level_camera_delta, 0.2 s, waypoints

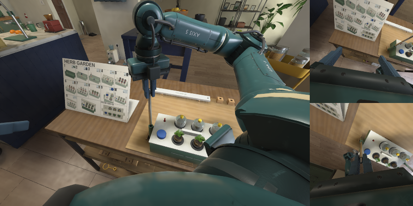R -18 250 310, 0 100 -3, 91 2 41, 11. L -352 211 159, 13 70 70, 99 -1 -17, 110. Base. Head -35 44. Camera 530, 0 69 72, 100 0 0

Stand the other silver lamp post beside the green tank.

R500508499500500500489 L500500500498499500500 B499500500
